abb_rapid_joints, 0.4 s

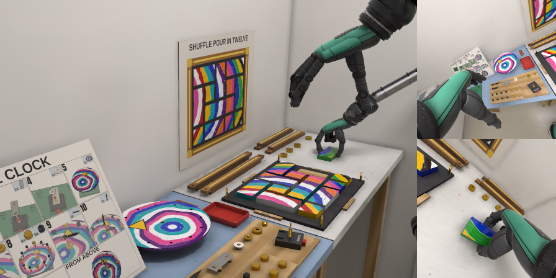R joints 87 101 -118 113 37 -32 64, 376 -487 15, 0 0 -100, 95 -32 0, 48, tips 15 15 124, 24 78 126, 7 78 126, -10 41 66, -21 39 59. L joints 46 82 -2 130 86 -97 40, 376 308 386, 0 0 -100, -100 0 0, 96, tips 15 12 123, 21 -106 124, 4 -106 125, -13 -107 122, -28 -104 102. Torso joints 301. Base. Camera 364 1119 574, 26 -91 -32, -96 -28 1
T_ROB_R: MoveAbsJ [86.8,100.6,-117.7,112.5,36.7,-32.0,63.5], vmax, fine, tool0;
T_ROB_R: g_MoveTo 47.8;
T_ROB_R: Set_thumb [15.3,14.8,124.4];
T_ROB_R: Set_index [24.1,77.6,125.6];
T_ROB_R: Set_middle [6.5,77.6,125.8];
T_ROB_R: Set_ring [-9.9,40.6,65.6];
T_ROB_R: Set_little [-21.1,38.9,59.5];
T_ROB_L: MoveAbsJ [45.5,82.4,-2.3,129.8,85.5,-96.6,40.0], vmax, fine, tool0;
T_ROB_L: g_MoveTo 96.0;
T_ROB_L: Set_thumb [15.0,12.0,123.1];
T_ROB_L: Set_index [21.1,-105.7,124.2];
T_ROB_L: Set_middle [4.0,-106.2,125.3];
T_ROB_L: Set_ring [-12.5,-106.9,121.5];
T_ROB_L: Set_little [-28.2,-104.4,102.2];
Set_torso [300.8];
Set_base [0.0,0.0,0.0];

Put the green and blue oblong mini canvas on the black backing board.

T_ROB_R: MoveAbsJ [86.8,101.1,-117.1,113.0,37.6,-32.4,62.5], vmax, fine, tool0;
T_ROB_R: g_MoveTo 31.1;
T_ROB_R: Set_thumb [16.2,29.9,122.5];
T_ROB_R: Set_index [23.0,70.8,124.7];
T_ROB_R: Set_middle [6.6,72.0,123.8];
T_ROB_R: Set_ring [-9.9,40.6,62.6];
T_ROB_R: Set_little [-20.6,38.9,56.9];
T_ROB_L: MoveAbsJ [45.4,82.4,-2.2,129.8,85.6,-96.6,40.0], vmax, fine, tool0;
